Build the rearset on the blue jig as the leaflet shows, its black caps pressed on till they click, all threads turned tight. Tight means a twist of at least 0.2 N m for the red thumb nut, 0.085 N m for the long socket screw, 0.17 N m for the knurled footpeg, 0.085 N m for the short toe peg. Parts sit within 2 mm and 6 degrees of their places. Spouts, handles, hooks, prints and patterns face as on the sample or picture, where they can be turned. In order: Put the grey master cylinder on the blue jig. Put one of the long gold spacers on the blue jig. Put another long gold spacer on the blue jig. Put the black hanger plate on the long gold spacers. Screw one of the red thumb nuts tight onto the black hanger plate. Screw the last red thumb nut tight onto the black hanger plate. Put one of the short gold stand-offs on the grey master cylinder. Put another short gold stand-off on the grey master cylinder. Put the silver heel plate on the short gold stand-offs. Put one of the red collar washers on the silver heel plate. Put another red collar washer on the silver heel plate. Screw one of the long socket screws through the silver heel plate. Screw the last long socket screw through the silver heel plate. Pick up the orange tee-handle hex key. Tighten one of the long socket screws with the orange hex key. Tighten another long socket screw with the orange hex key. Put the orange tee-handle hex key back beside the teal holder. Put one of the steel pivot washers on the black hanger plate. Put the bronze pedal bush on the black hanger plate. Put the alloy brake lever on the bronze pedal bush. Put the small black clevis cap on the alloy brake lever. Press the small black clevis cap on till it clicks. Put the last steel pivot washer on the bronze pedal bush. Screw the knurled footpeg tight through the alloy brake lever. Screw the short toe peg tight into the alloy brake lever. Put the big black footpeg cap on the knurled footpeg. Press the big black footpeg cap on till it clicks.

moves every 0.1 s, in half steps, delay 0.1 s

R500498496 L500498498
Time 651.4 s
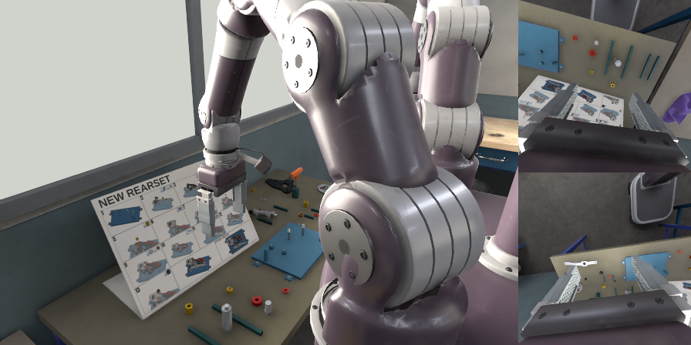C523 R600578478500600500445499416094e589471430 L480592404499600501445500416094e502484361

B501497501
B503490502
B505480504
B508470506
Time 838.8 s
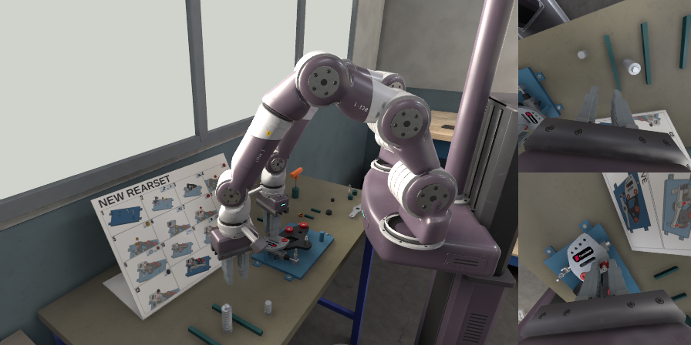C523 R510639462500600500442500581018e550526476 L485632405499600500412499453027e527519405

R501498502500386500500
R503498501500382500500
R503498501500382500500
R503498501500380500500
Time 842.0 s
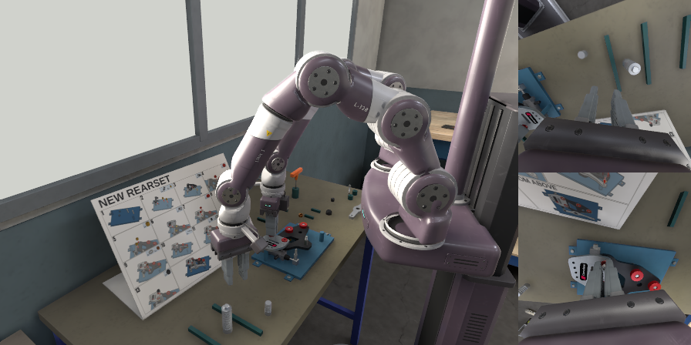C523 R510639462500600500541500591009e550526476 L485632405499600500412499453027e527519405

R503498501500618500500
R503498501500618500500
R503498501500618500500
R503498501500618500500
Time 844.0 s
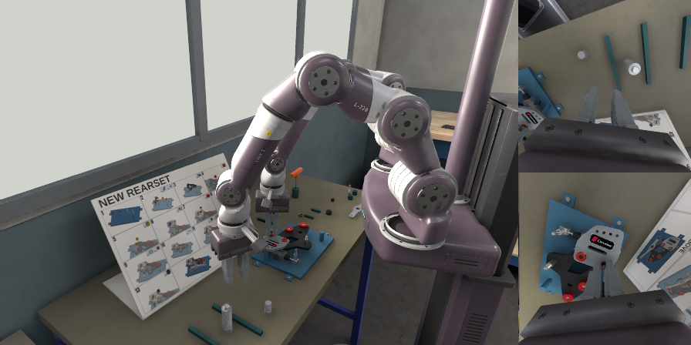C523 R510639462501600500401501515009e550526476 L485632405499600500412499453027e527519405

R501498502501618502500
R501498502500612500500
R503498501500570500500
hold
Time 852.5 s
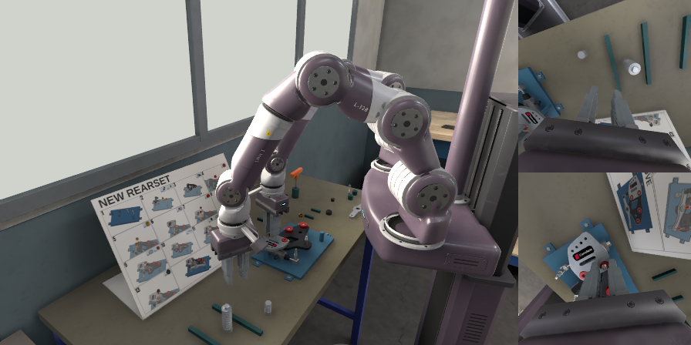C523 R510639462501600500435501576018e550526476 L485632405499600500412499453027e527519405

R503498501500382500500
R503498501499382498500
R503498501500380500500
R503498501500380500500
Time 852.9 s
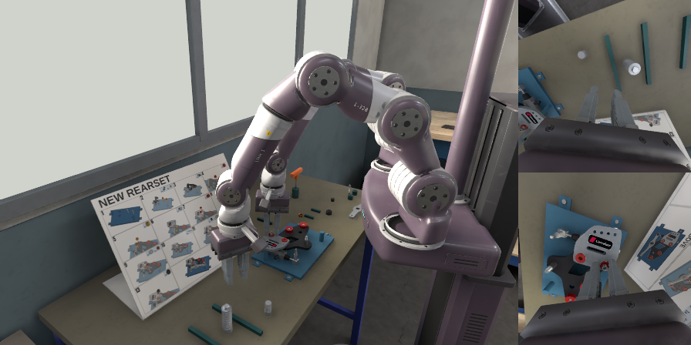C523 R510640462501600500400501499018e550526476 L485632405499600500412499453027e527519405

R503498501500382500500
R501498502500382500500
R501498502500382500500
R503498501500382500500
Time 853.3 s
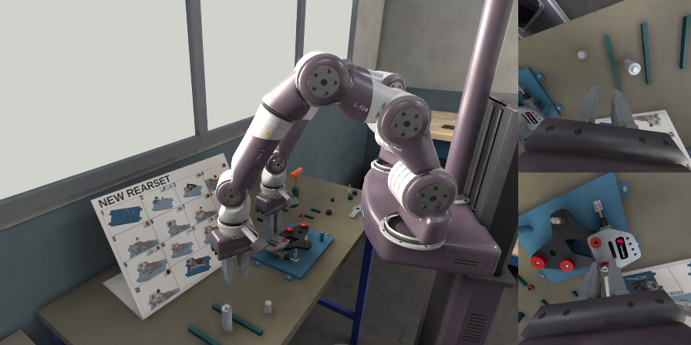C523 R510639462500600500438500422018e550526476 L485632405499600500412499453027e527519405

R503498501500380500500
R503498501500380500500
R503500501500380500500
R503500501500382500500
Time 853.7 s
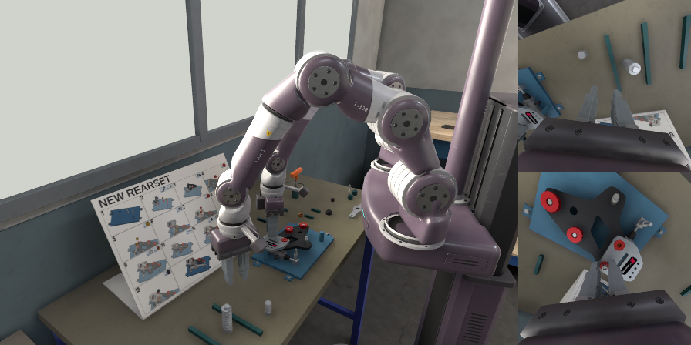C523 R510639462500600500521500402018e550526476 L485632405499600500412499453027e527519405

R503498501500382500500
R503498501500380500500
R503498501500382500500
R503498501500382500500
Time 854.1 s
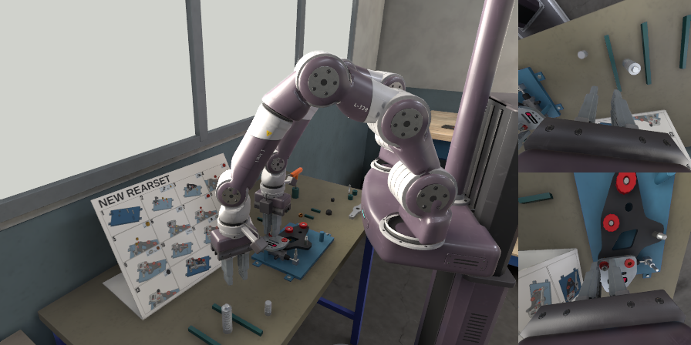C523 R510640462501600500589499455018e550526476 L485632405499600500412499453027e527519405

R501498502500382500500
R501498502500382500500
R503498501501380502500
R503498501499380503500
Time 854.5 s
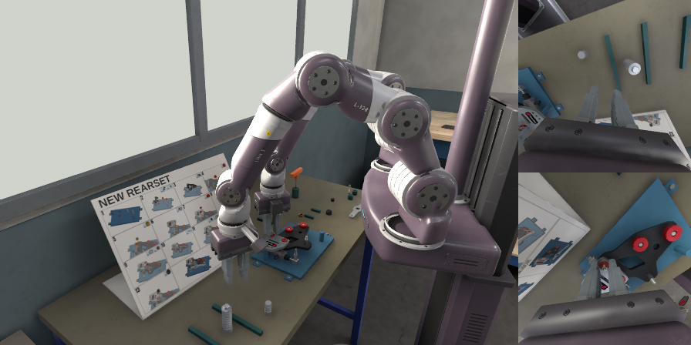C523 R510640462501600500591499541018e550526476 L485632405499600500412499453027e527519405

R503498501500382500500
R503498501500382500500
R503500501500390500482
R503500501500432500500
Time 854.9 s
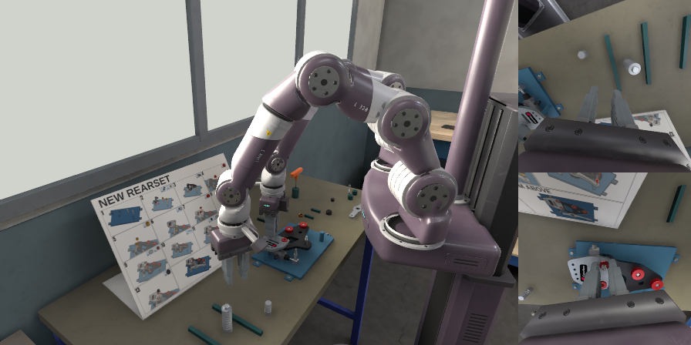C523 R510639462501600500525500597018e550526476 L485632405499600500412499453027e527519405

R503498501500476500500
R503498501500496500500
R503498501500508500500
R503498501500550500500
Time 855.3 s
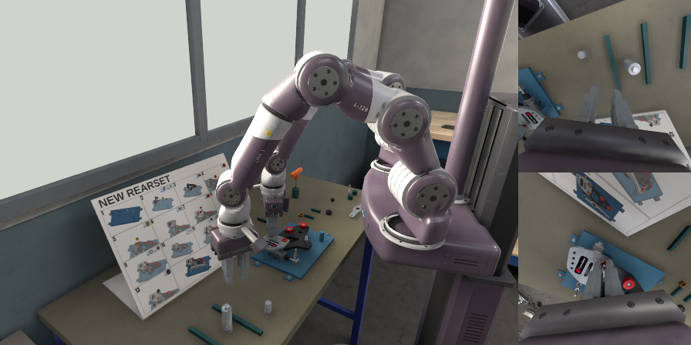C523 R510639462501600500495500600009e550526476 L485632405499600500412499453027e527519405

R503498501500594500500
R503498501500614500500
R503498501500618500500
R503498501500618500500
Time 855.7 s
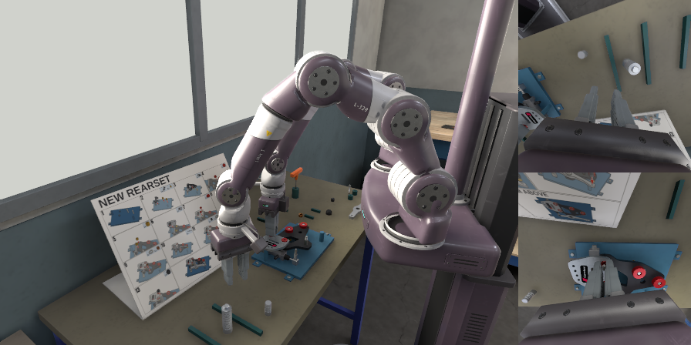C523 R510640462501600500550500586009e550526476 L485632405499600500412499453027e527519405

R503498501500618500500
R503498501500618500500
R503498501500620500500
R503498501500620500500
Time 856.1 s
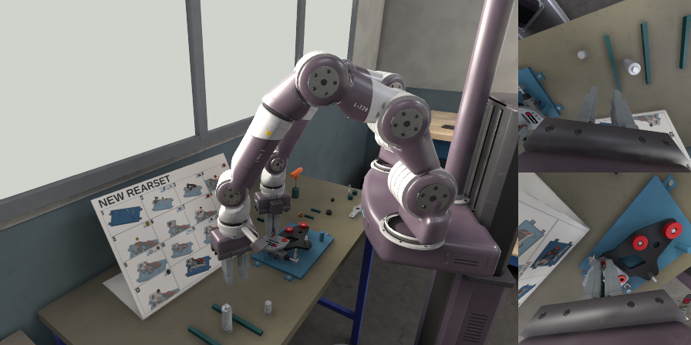C523 R510640462501600500599499516009e550526476 L485632405499600500412499453027e527519405

R503498501500618500500
R503498501500618500500
R503498501500618500500
R503498501500618500500
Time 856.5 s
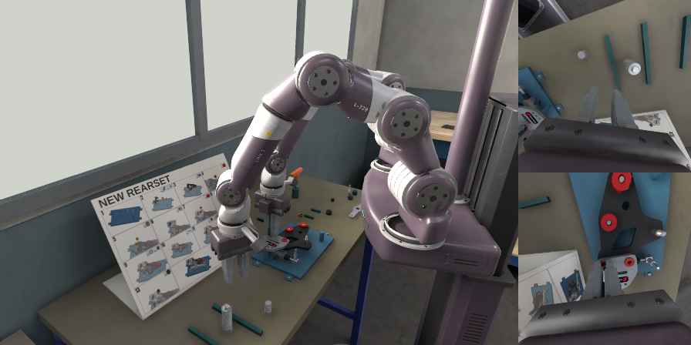C523 R510640462501600500574499433009e550526476 L485632405499600500412499453027e527519405

R503498501500618500500
R503498501500618500500
R503498501500618500500
R503498501500618500500
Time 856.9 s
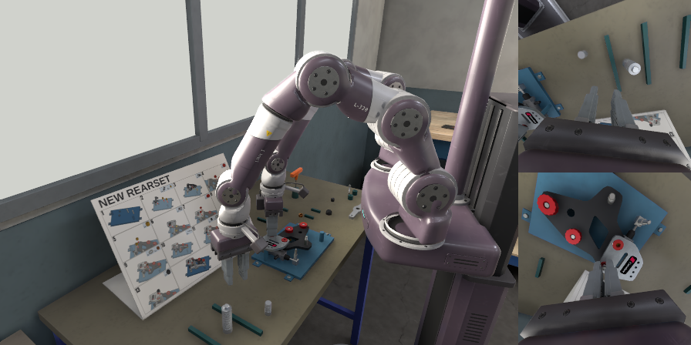C523 R510640462500600500495500400009e550526476 L485632405499600500412499453027e527519405

R503498501500620500500
R503498501500618500500
R503498501500618500500
R503498501500618500500
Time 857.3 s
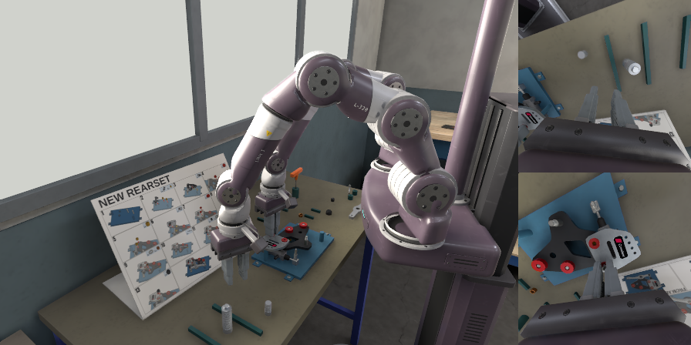C523 R510640462500600500419500441009e550526476 L485632405499600500412499453027e527519405

R503498501500618500500
R503498501500618500500
R503498501500620500500
R503498501500618500500
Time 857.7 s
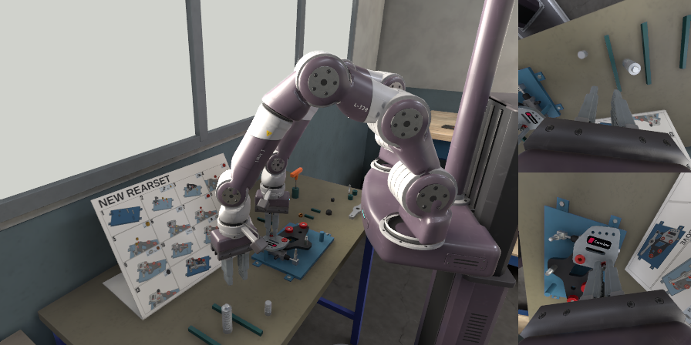C523 R510640462500600500403500526009e550526476 L485632405499600500412499453027e527519405

R503498501500612500500
R503498501500570500500
R503498501500524500500
hold
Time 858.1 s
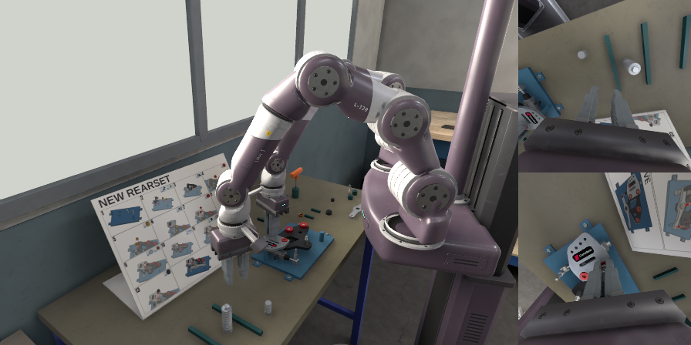C523 R510640462501600500446500584009e550526476 L485632405499600500412499453027e527519405

hold
R503498501500500500510
R503498501500500500509
hold
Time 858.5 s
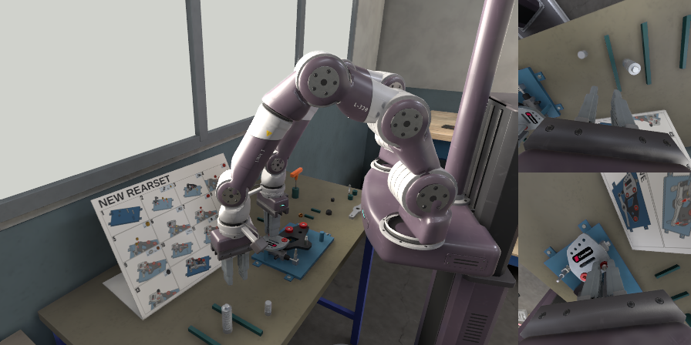C523 R510640462501600500447500585019e550526476 L485632405499600500412499453027e527519405

hold
R503498501500474500500
R503498501500426500500
R501498502500392500500
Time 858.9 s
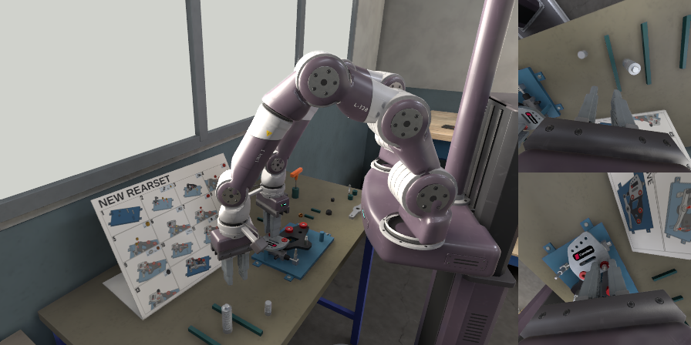C523 R510640462501600500435500576018e550526476 L485632405499600500412499453027e527519405

R501498502498384501500
R503500501498382501500
R503500501500382500500
R503498501500382500500
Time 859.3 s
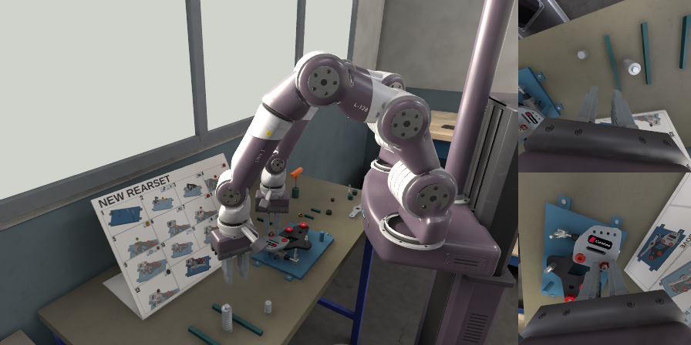C523 R510640462500600500400500499018e550526476 L485632405499600500412499453027e527519405

R503498501500380500500
R503498501500380500500
R503498501500380500500
R503498501500382500500
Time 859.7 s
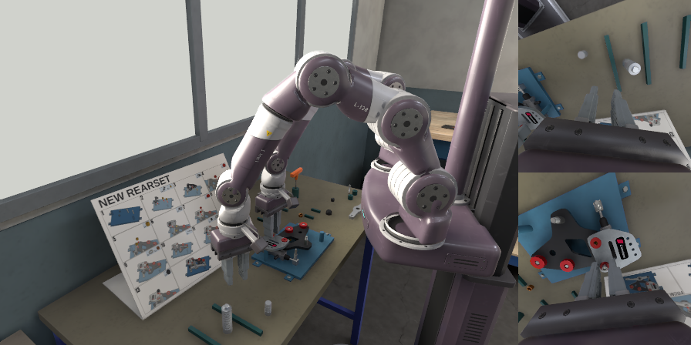C523 R510640462501600500438500422018e550526476 L485632405499600500412499453027e527519405

R503498501500382500500
R503498501500382500500
R503498501500380500500
R503498501500380500500
